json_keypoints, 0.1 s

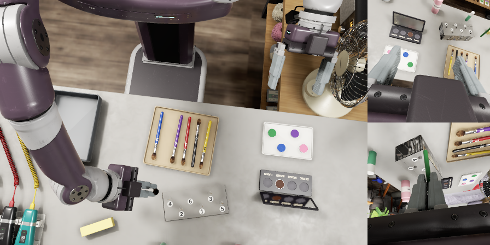R 530 74 145, -1 57 -82, -100 1 2, 8. L 269 376 275, 79 -4 -61, 3 -99 11, 94. Camera 521 159 913, -21 -3 -98, -12 99 0
{"right": {"points": [532.0, 5.4, 243.5, 544.1, 73.9, 144.8, 516.5, 74.1, 145.4]}, "left": {"points": [173.4, 380.9, 348.2, 270.0, 318.9, 281.2, 267.0, 432.3, 269.1]}}

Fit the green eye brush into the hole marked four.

{"right": {"points": [534.6, -5.8, 235.5, 550.7, 71.0, 144.1, 530.7, 72.8, 144.3]}, "left": {"points": [173.3, 381.1, 348.1, 269.9, 319.2, 281.2, 266.9, 432.5, 269.1]}}
